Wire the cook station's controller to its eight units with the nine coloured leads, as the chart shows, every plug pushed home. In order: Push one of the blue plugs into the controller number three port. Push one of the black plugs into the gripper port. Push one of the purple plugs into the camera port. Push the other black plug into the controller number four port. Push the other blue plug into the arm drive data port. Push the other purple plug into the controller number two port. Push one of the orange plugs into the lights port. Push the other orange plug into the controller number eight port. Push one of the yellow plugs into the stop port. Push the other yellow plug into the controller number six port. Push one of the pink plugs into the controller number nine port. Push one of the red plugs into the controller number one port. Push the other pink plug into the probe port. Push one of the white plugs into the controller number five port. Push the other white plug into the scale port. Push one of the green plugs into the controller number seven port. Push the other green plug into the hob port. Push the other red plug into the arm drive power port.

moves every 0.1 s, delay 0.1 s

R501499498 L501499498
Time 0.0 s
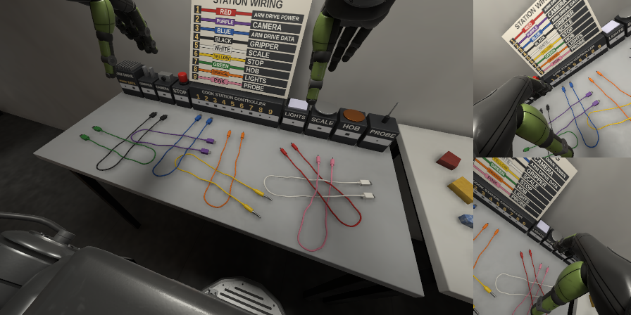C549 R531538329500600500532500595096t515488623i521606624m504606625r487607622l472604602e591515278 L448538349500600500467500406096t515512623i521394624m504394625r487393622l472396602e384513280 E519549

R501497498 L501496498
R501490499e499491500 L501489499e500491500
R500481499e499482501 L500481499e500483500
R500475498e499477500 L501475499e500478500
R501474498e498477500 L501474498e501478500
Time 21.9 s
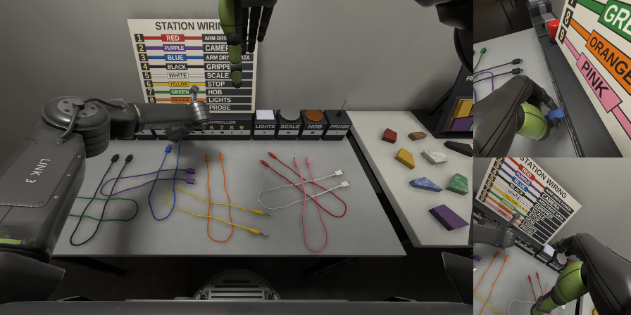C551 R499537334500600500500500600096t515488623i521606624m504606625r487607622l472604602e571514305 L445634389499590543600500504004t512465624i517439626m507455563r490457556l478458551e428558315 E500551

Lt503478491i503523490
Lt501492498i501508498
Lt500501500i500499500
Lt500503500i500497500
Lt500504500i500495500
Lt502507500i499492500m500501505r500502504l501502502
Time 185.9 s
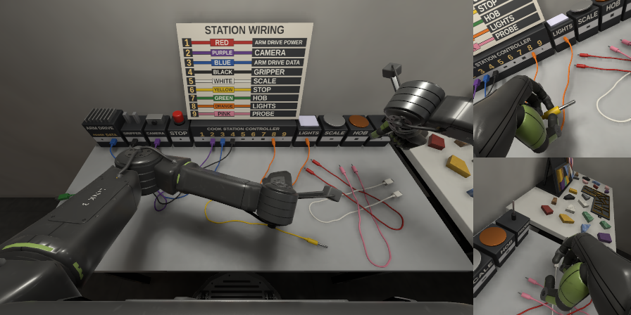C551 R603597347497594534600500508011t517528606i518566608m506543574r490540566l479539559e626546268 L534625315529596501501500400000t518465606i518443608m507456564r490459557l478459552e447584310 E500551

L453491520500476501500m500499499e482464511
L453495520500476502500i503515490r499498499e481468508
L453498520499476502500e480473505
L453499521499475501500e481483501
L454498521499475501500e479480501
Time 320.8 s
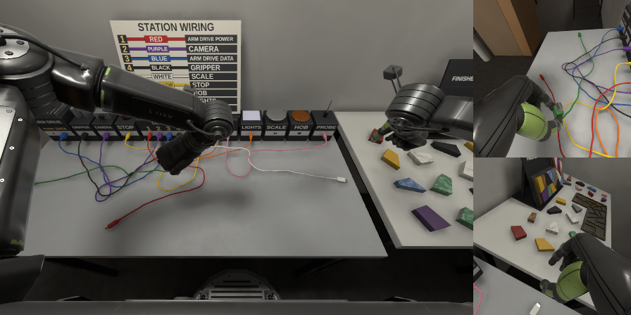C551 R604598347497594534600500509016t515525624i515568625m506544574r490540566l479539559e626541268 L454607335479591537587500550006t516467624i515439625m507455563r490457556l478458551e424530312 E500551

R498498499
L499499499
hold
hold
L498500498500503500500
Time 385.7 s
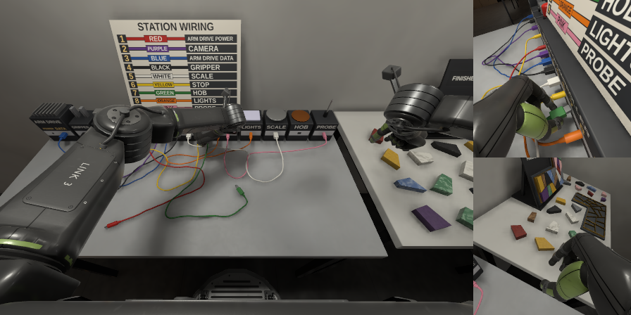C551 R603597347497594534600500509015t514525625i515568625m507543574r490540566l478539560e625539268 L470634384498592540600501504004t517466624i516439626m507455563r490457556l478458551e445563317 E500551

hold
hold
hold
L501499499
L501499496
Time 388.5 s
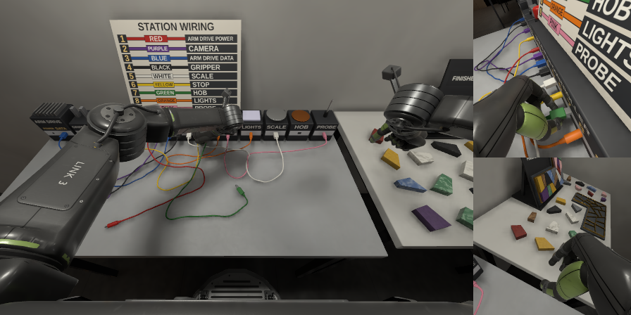C551 R603597347497594534600500509015t514525625i515568625m507543574r490540566l478539560e625539268 L470634385501592540600501495005t516467624i517440625m507455563r490457556l478458551e442562317 E500551

hold
L500498501t503477491i503526488
L501498504500496500500t504473489i504530486
L502498507500492500500t505472488i505530485
L502498509500491500500
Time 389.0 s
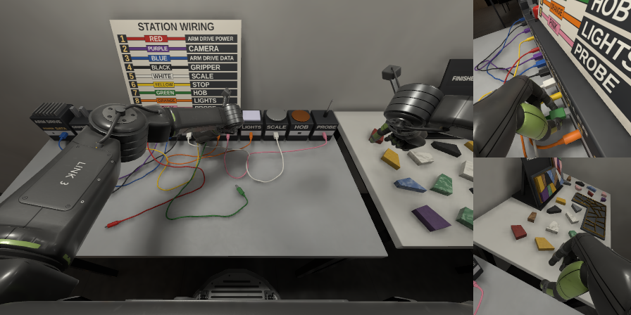C551 R603597347497594534600500509015t514525625i515568625m507543574r490540566l478539560e625539269 L471634385500592540600501498004t515467624i516440625m507455563r490457556l478458551e444563317 E500551

L501498510501493500500t506471488
L501498511501495500500
L500499512501496500500
hold
Lt507472488e503505498
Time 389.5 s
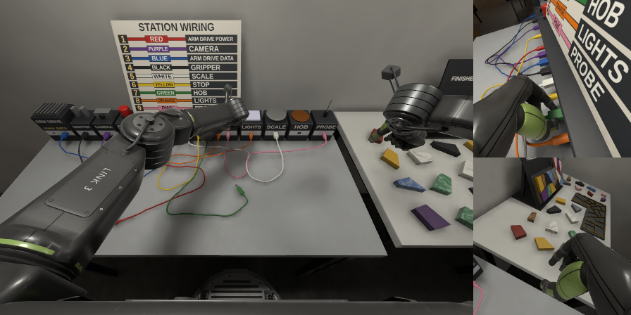C551 R603597347497594534600500509015t514525625i515568625m507543574r490540566l478539560e625539270 L471634389494592538599502511004t511466623i515440625m507455563r490457556l478458551e456566316 E500551

L498499500502505499500
L497498495502510499500e465499504
L497498495501508500500
hold
hold
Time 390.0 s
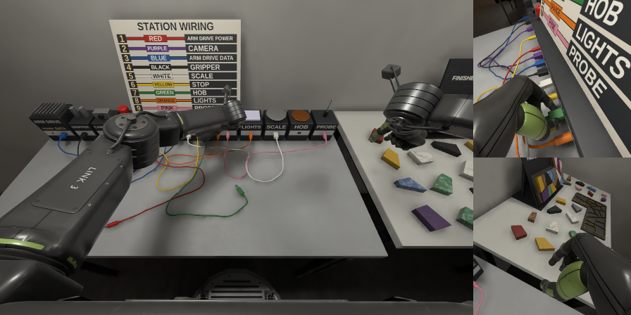C551 R603597347497594534600500509015t514525625i515568625m507543574r490540566l478539560e625539268 L471634387498592539600501502004t512466624i515440625m507455563r490457556l478458551e448567315 E500551

hold
R487502496500498500500 Lt503478491i504523490
R474507494501496500500 L498496497t500492498i501508498
R462512491501494500500 L496485494t499501500i499499500
R456515490501493500500 L492472490t498503500i496497500
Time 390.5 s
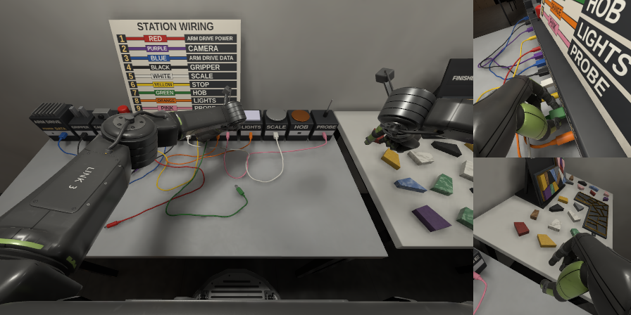C551 R598599346496594534599500512015t514525625i515568625m507543574r490540566l478539560e624539270 L471634387498592539600501502004t514466624i521439626m507455563r490457556l478458551e446567316 E500551

R454515489501493500500e485498526 L478470482499501500500t500505500i498494500
R454515489502493500500e484498527 L463475476499502499500t501508501i498493500m500501505r500502504l501502504
R453515489502493500500e480501530 L455478475499502499500t502506500m500500506l500501503
R453515489501492501500e477503530 L453480475498502500500m500503506r500502507l501502506
R454515490501492501500 L453482475498502500500m500502504r500501504l500501503
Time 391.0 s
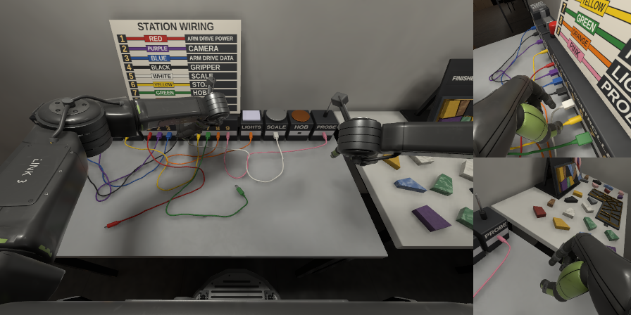C551 R574608340491593536597500524015t514525625i515568625m507543574r490540566l478539560e616539284 L457620378500592539600501499014t514473624i515433626m507456567r490458559l478459553e424557315 E500551

R454515490501493501500 L454482475m499500505r500500504l500500503
R453514489501493501500 L454481476499501500500r500500502l500500502
R453514489501492500500 L453482476499502500500m500500502r500500502
R454515489501492500500 L453482475498502500500m500500501r500500502
R455515490501493501500 L454482475498502500500l501500501
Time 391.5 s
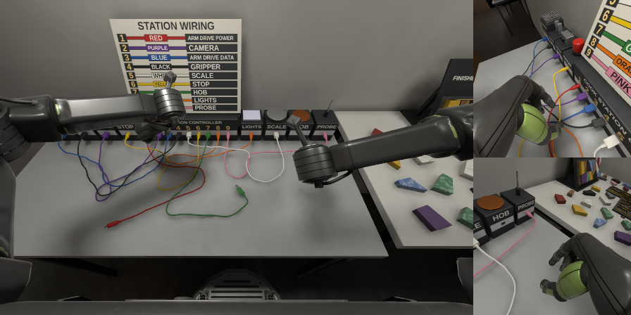C551 R549616335485592536593500538015t514525625i515568625m507543574r490540566l478539560e600543301 L432610365501593538600501496016t514475624i515432626m506457573r490459564l478460558e397549302 E500551

R455516490501493501500 L455481476r500501501
R455518489501493501500 L455481476499501500500
R456519490501493501500 L455481476499502500500
R457519490501492501500 L457482476499502500500
R458520490501491501500 L465485480
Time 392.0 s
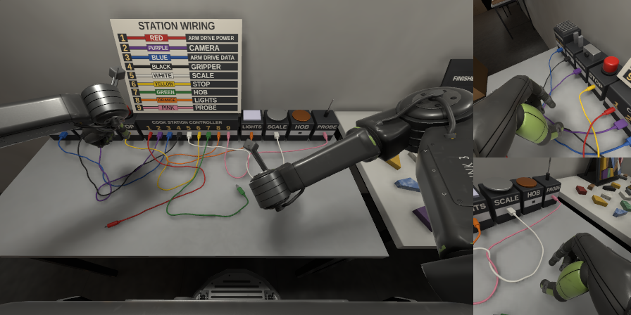C551 R524626330480591535587500550015t514525625i515568625m507543574r490540566l478539560e578553313 L408601353503594535600500493015t514475624i515432626m506457574r490460566l479460559e378545281 E500551

R461521490501491501500 L476489486499501500500
R470520493501492501500 L488493493
R480516495500493500500
R491508497500495500500
hold
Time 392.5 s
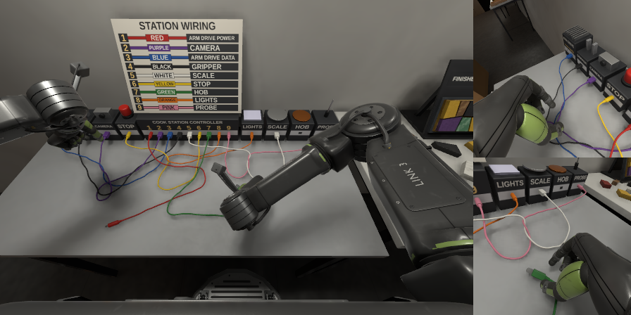C551 R505637326474591533578500562015t514525625i515568625m507543574r490540566l478539560e562562316 L396597347504594534600499491015t514475624i515432626m506457574r490460566l479460559e372546269 E500551

R501499499
hold
hold
hold
L502499499
hold
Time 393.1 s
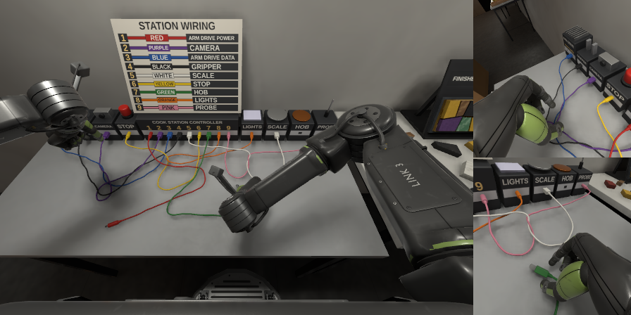C551 R504637326473591533577500564015t514525625i515568625m507543574r490540566l478539560e561562316 L396597347503594534600499491015t514475624i515432626m506457574r490460566l479460559e372546269 E500551

L502498499
hold
hold
hold
R501500500497501503500t500506500i500495500
R502500501495501505500
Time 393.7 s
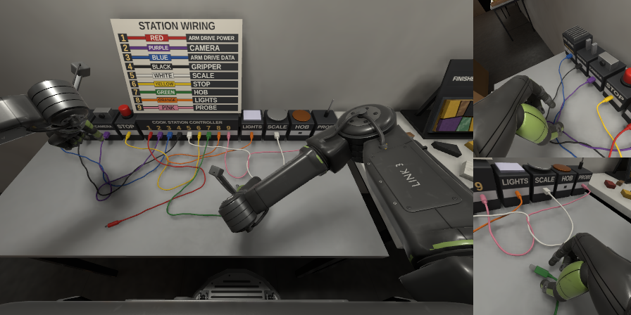C551 R504637326473591532577501564015t514526625i515568625m507543574r490540566l478539560e561562316 L396596347503594534600499491015t514475624i515432626m506457574r490460566l479460559e372546269 E500551

R503500503493502507500t500506500i500495500
R503500504492502509500t501504499i501496499
R503500504491502510500t501509498i501491498m500500498r500501498l501500498e521496496
R503500503491502511500t500502499i500498499m499500500r500501500l501500500e522497495
R503500503492502511500t500505499i500496499m500500499r500500499l500500499
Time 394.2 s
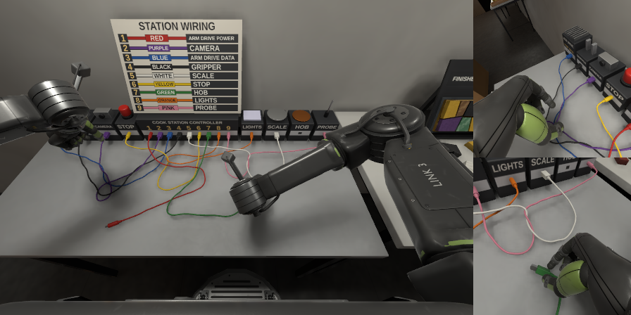C551 R505638328460589520578522559000t515536623i516558624m507543573r490540565l479539559e571561315 L396597347503594534600500491015t514475624i515432626m506457574r490460566l479460559e372546269 E500551

R503501503492502511500t499496501i499504501m500500501r500500501l500500501
R503500503493503511500t500496501
R503501503493503511500r500500501
R503502503493503512500
R503504502494502512500
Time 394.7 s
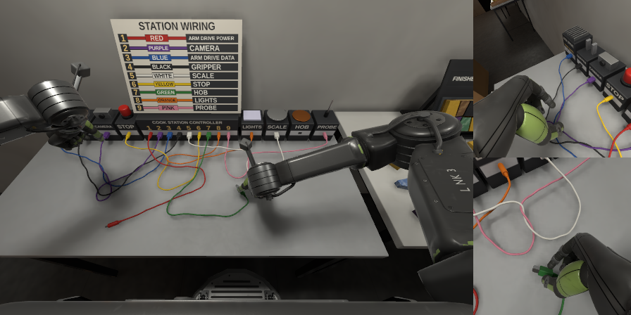C551 R505639329443581510574545550004t515533624i515561625m506543574r490540566l479539560e583562311 L396597347503594534600499491015t514475624i515432626m506457574r490460566l479460559e371546269 E500551

R503506501496502509500
R502508501497501506500
R501507500
R501505499
R501503499
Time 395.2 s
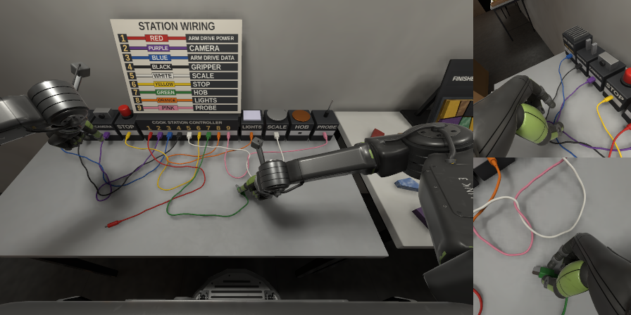C551 R505642330434574507568557545004t515533624i515561625m506543574r490540566l479539560e589565307 L396597347503594534600499491015t514475624i515432626m506457574r490460566l479460559e371546269 E500551

R501502499
hold
Ri500500501
hold
hold
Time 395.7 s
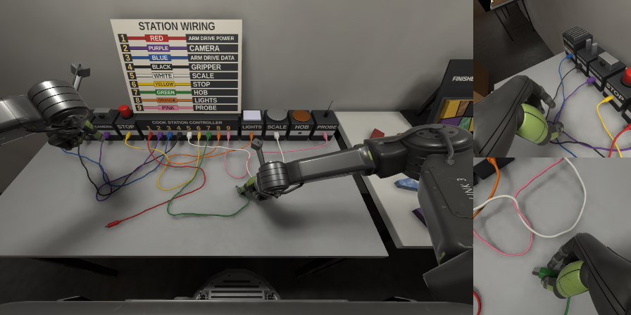C551 R505643330434574507568557546005t515532624i515561625m506543574r490540566l479539560e589566307 L396597347503594534600499491015t514475624i515432626m506457574r490460566l479460559e371546269 E500551

Ri500501500
hold
R499500498501500499500t499502500i499502500
R498499497502500497500
R497500497503500495500
R497500497503500495500
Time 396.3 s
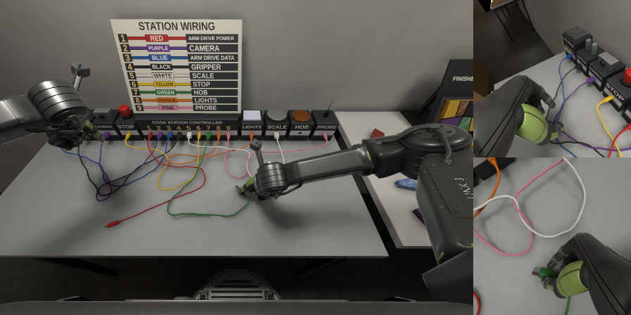C551 R505643330435576508570555546005t515532625i515561625m506543574r490540566l479539560e588566308 L396597347503594534600500491015t514475624i515432626m506457574r490460566l479460559e371546269 E500551

R497500496503500494500
R496500496504500494500i500501500
R496500496505500493500
R496501496506500492500t500503499
R497501496505500492500
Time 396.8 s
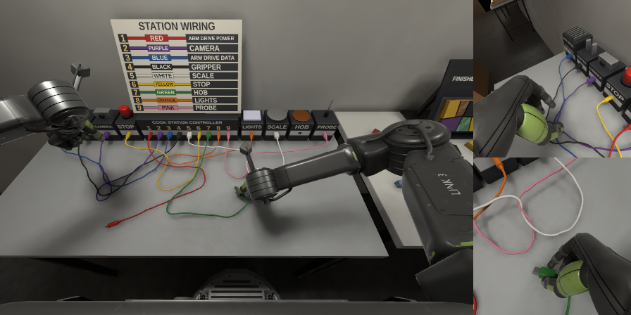C551 R504643329444582514575543550006t514531625i515562625m506543574r490540566l479539560e581566311 L396597347503594534600500491015t514475624i515432626m506457574r490460566l479460559e371546269 E500551

R497501496504500493500
R498501498503500495500
hold
Rt501503499
Ri499500501
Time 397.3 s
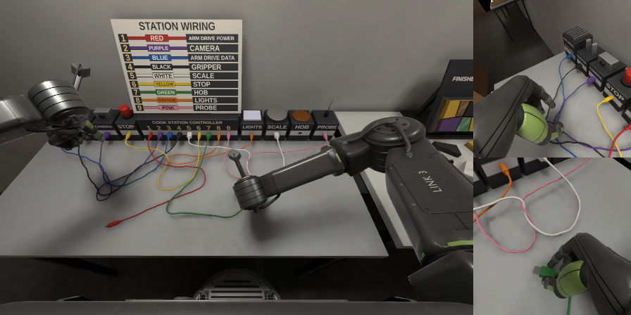C551 R503644329453586520579531552006t514532625i516562625m506543574r490540566l479539560e574567313 L396597347503594534600499491015t514475624i515432626m506457574r490460566l479460559e372546269 E500551

Rt501504499
R499501498502500497500i499500500
R498501497505500492500e479499505
R497502496507500490500
R497502497507500490500
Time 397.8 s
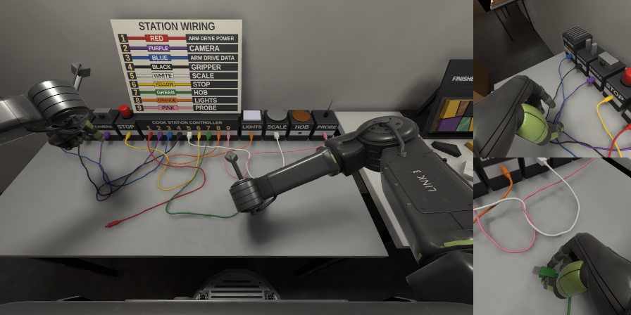C551 R502644329458588523581525553006t515531624i515562626m506543574r490540566l479539560e570567314 L396597347503594534600500491015t514475624i515432626m506457574r490460566l479460559e371546269 E500551

R498502497507500489500t501504499i500499500
R498502497507500489500
R498502497507500489500
R498502497506500491500t500504499
R499501498504500494500
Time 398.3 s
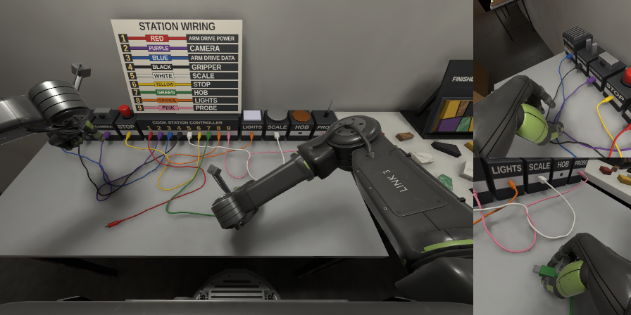C551 R502644328476591535584501555005t515532624i515562626m506543574r490540566l479539560e556568315 L396597347503594534600499491015t514475624i515432626m506457574r490460566l479460559e372546269 E500551

Ri500497499
hold
Ri500496499
Rt499503500
Ri500496499
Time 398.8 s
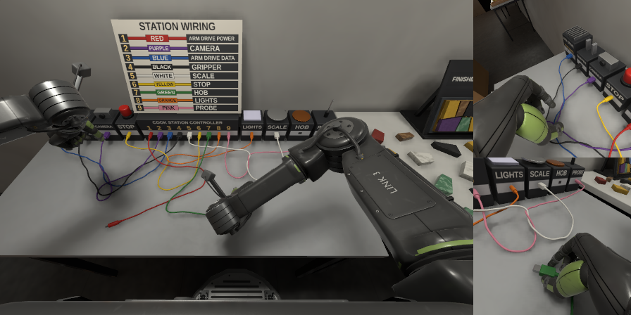C551 R501645328480590538583495555005t516533624i515563626m506543574r490540566l479539560e553569315 L396597347503594534600500491015t514475624i515432626m506457574r490460566l479460559e372546270 E500551

hold
Rt498502500i500495499
hold
hold
Rt498502499i500495498
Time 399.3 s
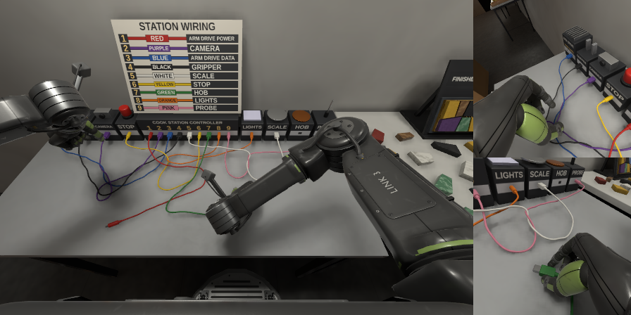C551 R502644328480590538583495555005t516533625i515563626m506543574r490540566l479539560e553569315 L396597347503594534600500491015t514475624i515432626m506457574r490460566l479460559e372546270 E500551

hold
Ri500494498
hold
hold
hold
hold
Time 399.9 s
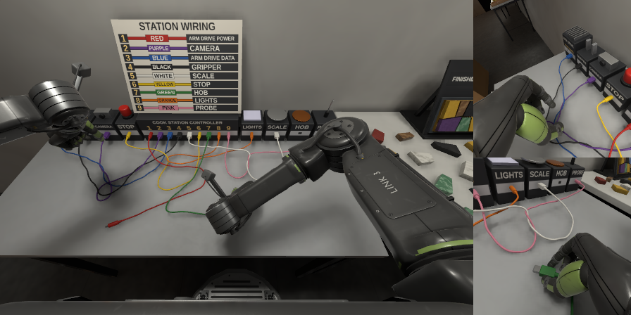C551 R502644328480590538583495555005t515532624i515562625m506543574r490540566l479539560e553569315 L396597347503594534600499491015t514475624i515432626m506457574r490460566l479460559e372546269 E500551

hold
Ri501494499
Rt498502500
Rt497502500
hold
Rt497502499
Ri500494498
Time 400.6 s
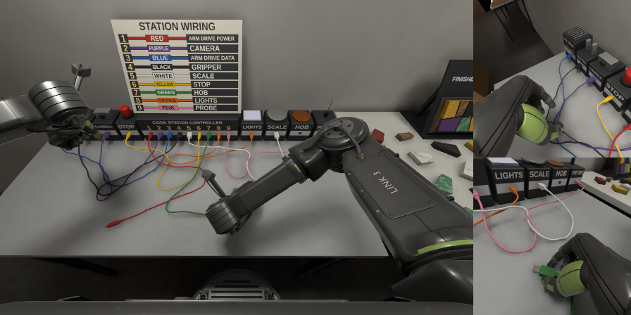C551 R502644328480590538583495555005t515532625i515562626m506543574r490540566l479539560e553569315 L396597347503594534600500491015t514475624i515432626m506457574r490460566l479460559e372546270 E500551

hold
Rt499504499i501493498
R501501499499500501500t501512497i502487496m500500498r500500498l500500498
R501501499499499501500t501519494i503481493m500500497r500500497
R501500499499499501500t502522492i504478491m500500497r500500497l501500497
